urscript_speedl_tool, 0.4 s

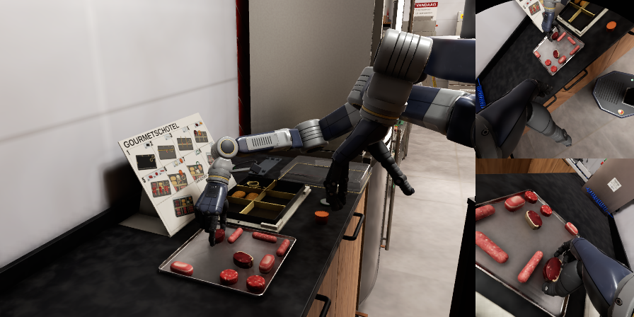R -69 529 952, 0 100 0, -32 0 -95, 42, tips 15 8 125, 16 86 126, 6 43 74, -10 40 66, -22 39 60. L 225 277 622, 32 93 -20, 79 -37 -48, 96, tips 15 12 123, 21 -106 124, 4 -106 125, -13 -107 122, -28 -104 102. Base. Camera 549, -1 31 95, 100 3 0

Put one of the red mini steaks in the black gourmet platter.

speedl(in_tool([0.000, 0.000, 0.000, 0.00, 0.00, 0.00]), a=5) # right
rq_move(164) # right
set_thumb([0.000, 0.014, 0.000]) # right
set_index([-0.001, -0.016, 0.000]) # right
set_middle([0.000, 0.000, 0.000]) # right
set_ring([0.000, 0.000, 0.000]) # right
set_little([0.000, 0.000, 0.000]) # right
speedl(in_tool([0.000, 0.000, 0.000, 0.00, 0.00, 0.00]), a=5) # left
rq_move(0) # left
set_thumb([0.000, 0.000, 0.000]) # left
set_index([0.000, 0.000, 0.000]) # left
set_middle([0.000, 0.000, 0.000]) # left
set_ring([0.000, 0.000, 0.000]) # left
set_little([0.000, 0.000, 0.000]) # left
set_base([0.000, 0.000, 0.000])
